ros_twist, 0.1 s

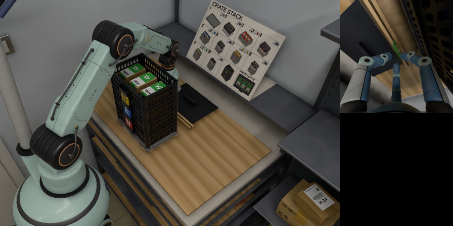R 555 163 113, -1 0 -100, -51 86 0, 23, tips 0 -20 147, 17 10 147, -17 10 147. Base. Camera -105 -704 1091, 43 55 -71, 79 -61 0

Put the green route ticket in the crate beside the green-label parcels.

twist: {linear: {x: 0.001, y: 0.003, z: -0.008}, angular: {x: 0.00, y: 0.00, z: 0.00}}
gripper: {position: 0.022}
thumb: {thumb_x: 0.000, thumb_y: 0.000, thumb_z: 0.000}
index: {index_x: 0.000, index_y: 0.000, index_z: 0.000}
middle: {middle_x: 0.000, middle_y: 0.000, middle_z: 0.000}
cmd_vel: {linear: {x: 0.000, y: 0.000}, angular: {z: 0.00}}
